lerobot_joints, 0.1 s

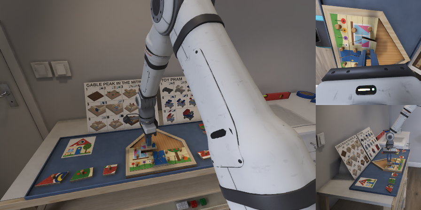R joints -14 40 108 -1 32 -87, 559 120 68, 0 -1 -100, 98 19 0, 12. Torso joints 530. Camera 22 165 548, 87 -15 -47, -17 -98 -1
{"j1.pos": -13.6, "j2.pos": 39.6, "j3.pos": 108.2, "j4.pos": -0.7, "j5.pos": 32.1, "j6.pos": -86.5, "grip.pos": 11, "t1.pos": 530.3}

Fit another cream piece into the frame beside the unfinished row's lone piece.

{"j1.pos": -13.7, "j2.pos": 41.1, "j3.pos": 108.4, "j4.pos": -0.7, "j5.pos": 30.4, "j6.pos": -86.4, "grip.pos": 0, "t1.pos": 530.3}
